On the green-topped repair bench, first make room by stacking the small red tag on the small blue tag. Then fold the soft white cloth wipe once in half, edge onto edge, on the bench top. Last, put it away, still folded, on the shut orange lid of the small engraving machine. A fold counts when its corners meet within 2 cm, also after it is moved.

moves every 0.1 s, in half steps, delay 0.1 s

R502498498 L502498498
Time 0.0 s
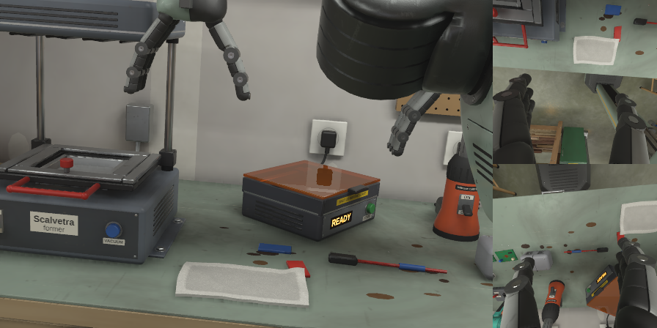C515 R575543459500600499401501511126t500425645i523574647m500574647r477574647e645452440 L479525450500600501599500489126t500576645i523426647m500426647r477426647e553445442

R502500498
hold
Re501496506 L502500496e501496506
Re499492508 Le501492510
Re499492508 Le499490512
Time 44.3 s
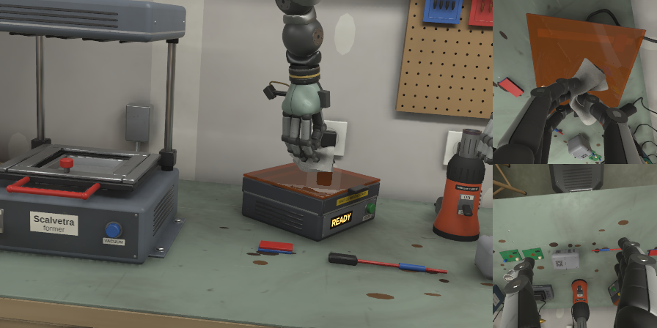C515 R607543455500600499401500511126t500425645i523574647m500574647r477574647e669432446 L534566540514598515566480572009t500513645i523498646m500487647r477496647e547459465

L524532522e466562505
L515522515e466550501
L511514507e470538503
L506506501
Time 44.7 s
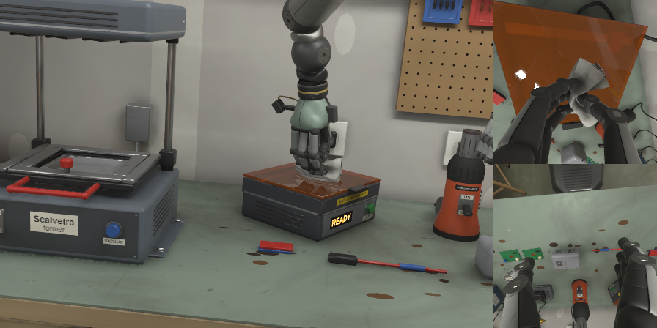C515 R607543455500600499401500511126t500425645i523574647m500574647r477574647e669432446 L539573545514598515566479572009t500513645i523499646m500487647r477496647e542471466

hold
hold
hold
hold
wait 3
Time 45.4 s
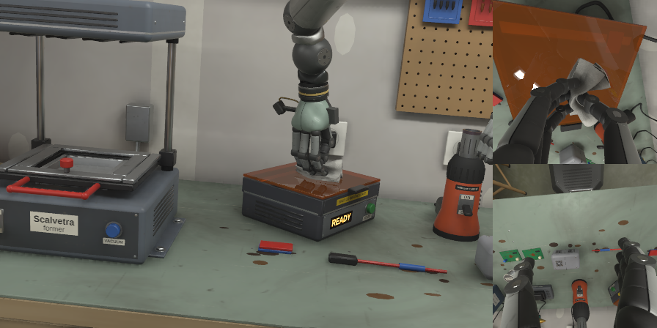C515 R607543455500600499401500511126t500425645i523574647m500574647r477574647e669432446 L539574545514598516566479572009t500513645i523499646m500487647r477496647e540473466

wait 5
Li500501499
Lt500499498i500493501m500499499r500496500
Lt500515500i500481502m500485500r500478501
Lt500527500i500469502m500476500r500466500
Lt500528500i500465500m500477500r500469499
Li500470498m500478499r500473498
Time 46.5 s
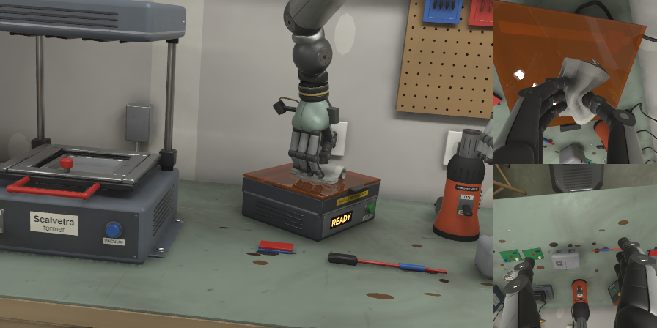C515 R607543455500600499401500511126t500425645i523574647m500574647r477574647e669432446 L539573546514598516566479572038t500528645i523479647m500473646r477476647e540473466

Lt500510499i500476497m500482499r500479498
Lt500504500i500482498m500486499r500484498
Lm500490500r500489499
L497504494m500494500r500494500
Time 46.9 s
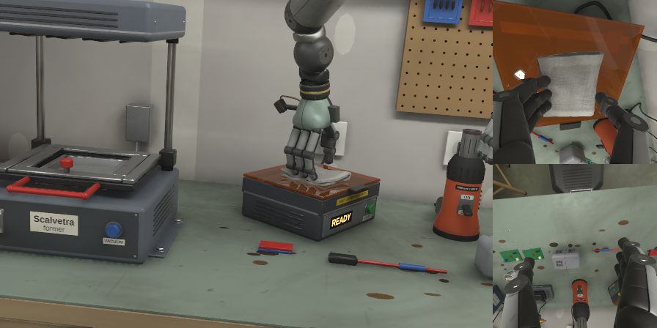C515 R608543454500600499401500511126t500425645i523574647m500574647r477574647e669432446 L540573546514598516566479572070t500542645i523454644m500455645r477454645e540472466

L497502492i500496501m500497501r500498501
Li500499501m500499501r500500501
Li500501502m500501502r500502502
L499502494i500503502m500503501r500503502
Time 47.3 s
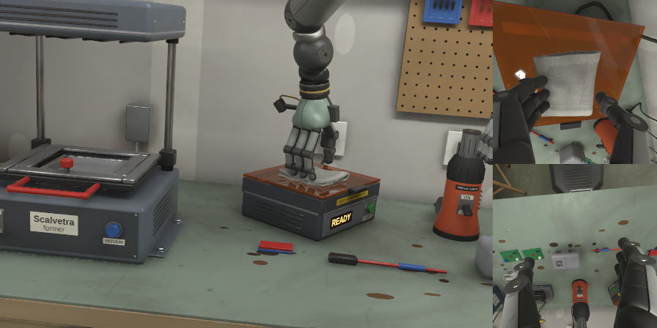C515 R607543454500600499401500511126t500425645i523574647m500574647r477574647e669432446 L539573545514598515566480572072t500542645i523451645m500453646r477452645e541472466

L499500494i500504502m500503501r500504502
Li500505502m500504501r500505501
Li500505501m500504501r500505501
L502500496i500505500m500504500r500504500
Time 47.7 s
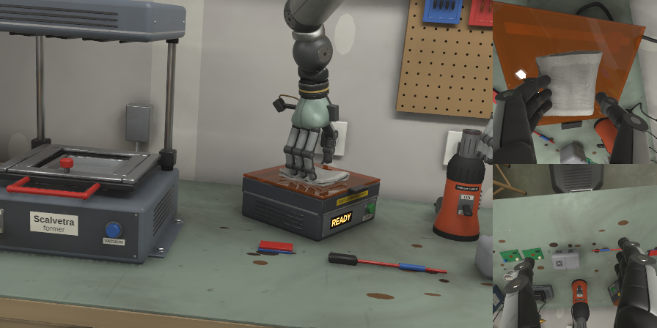C515 R607543454500600499401500511126t500425645i523574647m500574647r477574647e669432446 L539572545514598515566480572069t500543645i523456647m500456647r477456647e541472466

Li500504500m500503500r500504500
L502500496i500503500m500503500
Lm500502500
L500498496
Li500501500
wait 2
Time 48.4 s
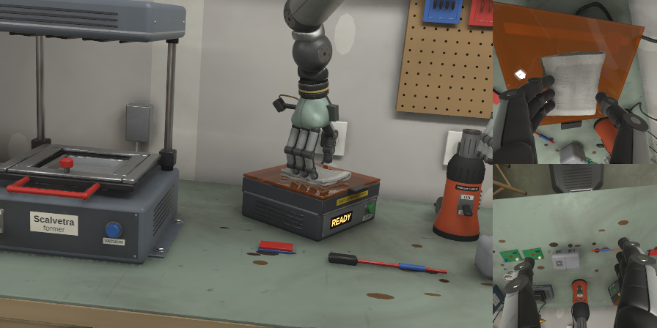C515 R607543455500600499401500511126t500425645i523574647m500574647r477574647e669432446 L539572545514598515566479572065t500543645i523461647m500461647r477461647e541471466

hold
Li500499500m500500499r500500499
hold
Lm500499500r500499500
Lr500499500
Lm500499500r500499500
L500496496m500499500r500499500
L499486494i500499500
L501476494
L501460494
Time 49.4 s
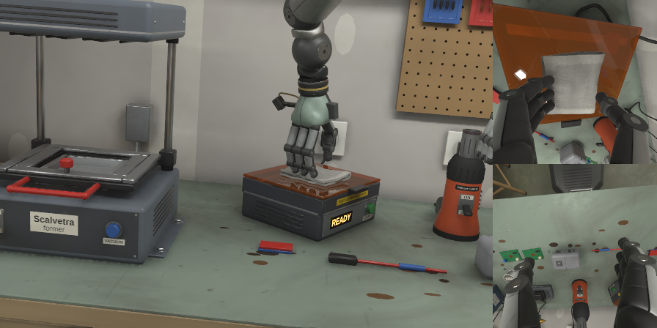C515 R607543455500600499401500511126t500425645i523574647m500574647r477574647e669432446 L539571545514598516566479572066t500543645i523460647m500460646r477460646e542470466

L497446490498500500500
L492436479496500502500
L483432467495500507500
L478432460493502507500
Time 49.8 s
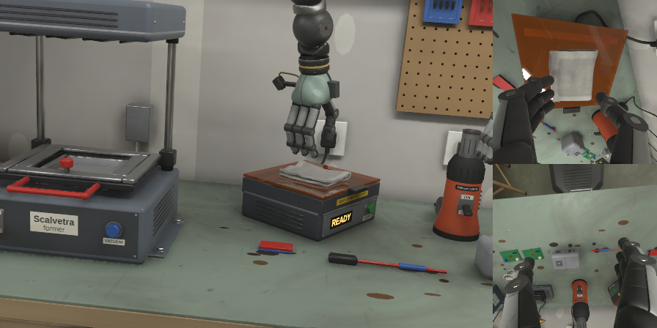C515 R607543455500600499401501511126t500425645i523574647m500574647r477574647e669432446 L537559543513598514566481572066t500543645i523460647m500460646r477460646e547462465

L474436456491502507500
L474444458493500507500
L479454466493500507500
L484464473494500505500e502474496
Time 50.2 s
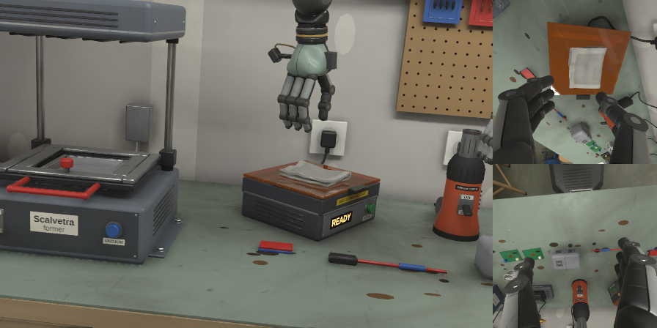C515 R607543454500600499401500511126t500425645i523574647m500574647r477574647e669432446 L532546534508599509567488573066t500543645i523460647m500460646r477460646e554452463

L488474481496500504500e494472499
L495486486e490480501
Le492498503
L500498496
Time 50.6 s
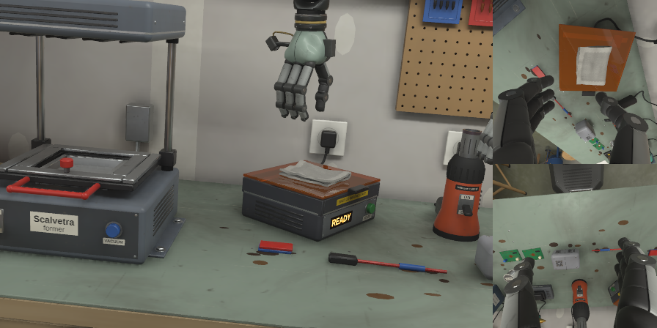C515 R607543455500600499401500511126t500425645i523574647m500574647r477574647e669432446 L530541531506600507567491573066t500543645i523460647m500460646r477460646e556446462

hold
hold
hold
hold
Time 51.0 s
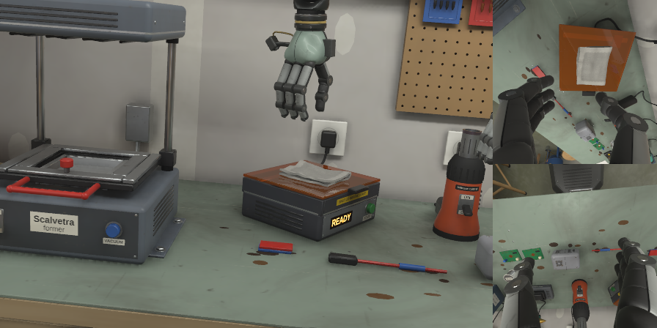C515 R607543455500600499401500511126t500425645i523574647m500574647r477574647e669432446 L530541531506600507567491573066t500543645i523460647m500460646r477460646e556446462

hold
hold
hold
hold
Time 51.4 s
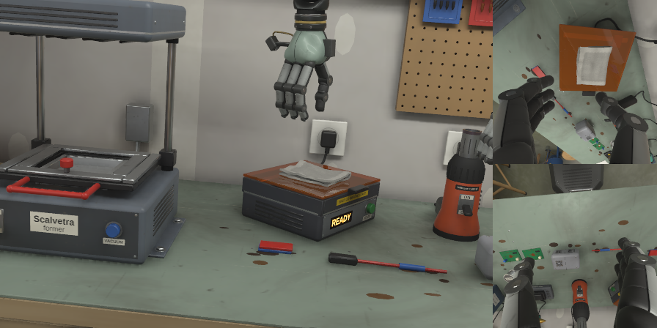C515 R607543455500600499401500511126t500425645i523574647m500574647r477574647e669432446 L530541531506600507567491573066t500543645i523460647m500460646r477460646e556446462

done
